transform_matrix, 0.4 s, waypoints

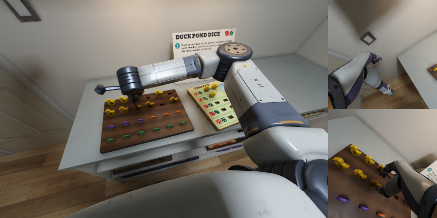R 520 25 884, 0 0 -100, 100 0 0, 35, tips 15 22 124, 23 72 125, 7 72 126, -10 40 66, -21 40 59. L 607 380 1218, 0 0 -100, -100 0 0, 96, tips 15 12 123, 21 -106 124, 4 -106 125, -13 -107 122, -28 -104 102. Base. Head -15 51. Camera 123 -19 1286, 61 -16 -78, -25 -97 0
right matrix: -0.002 1.000 0.003 0.520 1.000 0.002 -0.001 0.025 -0.001 0.003 -1.000 0.884; gripper: 0.035; thumb: 0.015 0.022 0.124; index: 0.023 0.072 0.125; middle: 0.007 0.072 0.126; ring: -0.010 0.040 0.066; little: -0.021 0.040 0.059
left matrix: 0.000 -1.000 0.000 0.607 -1.000 0.000 0.000 0.380 0.000 0.000 -1.000 1.218; gripper: 0.096; thumb: 0.015 0.012 0.123; index: 0.021 -0.106 0.124; middle: 0.004 -0.106 0.125; ring: -0.013 -0.107 0.122; little: -0.028 -0.104 0.102
base: 0.000 0.000 0.000
head: -0.255 0.893

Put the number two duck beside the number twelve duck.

right matrix: -0.013 1.000 -0.002 0.520 1.000 0.014 0.005 0.025 0.005 -0.002 -1.000 0.864; gripper: 0.025; thumb: 0.015 0.027 0.124; index: 0.023 0.067 0.125; middle: 0.007 0.066 0.126; ring: -0.010 0.039 0.066
left matrix: 0.000 -1.000 0.000 0.607 -1.000 0.000 0.000 0.381 0.000 0.000 -1.000 1.218
